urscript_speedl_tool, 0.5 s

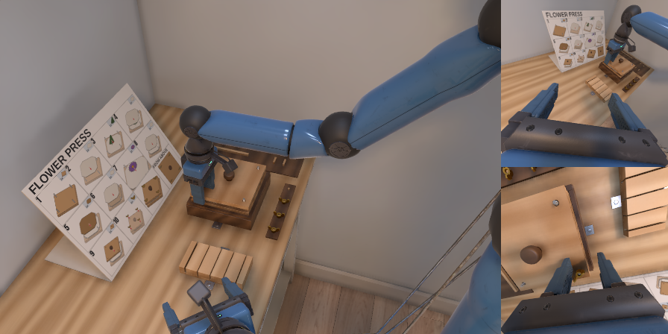R -122 861 807, 0 100 0, -37 0 -93, 48. L -88 684 397, -39 50 77, 89 0 45, 94. Base. Camera 1757, 0 69 72, 100 0 0

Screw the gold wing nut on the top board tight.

speedl(in_tool([-0.041, -0.023, -0.001, 0.01, -0.01, 1.44]), a=5) # right
rq_move(218) # right
speedl(in_tool([0.000, 0.000, 0.000, 0.00, 0.00, 0.00]), a=5) # left
rq_move(0) # left
set_base([0.000, 0.000, 0.000])
